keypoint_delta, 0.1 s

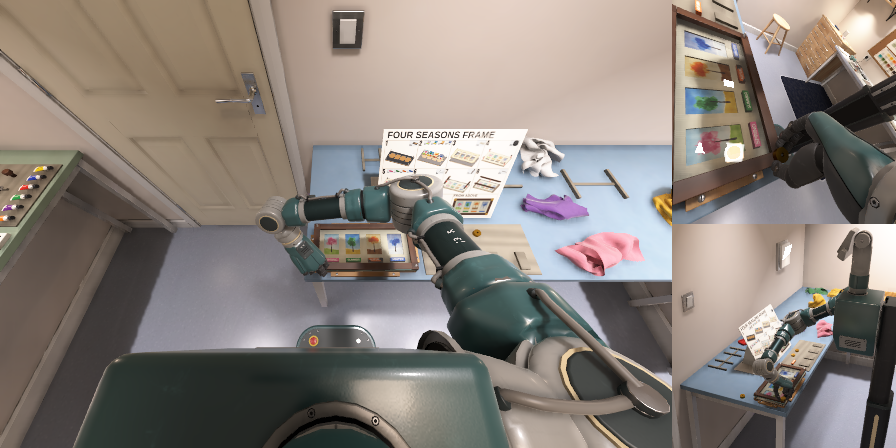R -63 661 212, -1 100 0, 73 1 -68, 20, tips 16 29 124, 24 64 125, 6 65 125, -10 43 56, -22 41 51. Base. Head 0 62. Camera 1493, 0 88 47, 100 0 0

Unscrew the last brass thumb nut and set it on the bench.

R500500500505501510496501490t500497500i500503500m500503500r500499500l501500500 B500500500
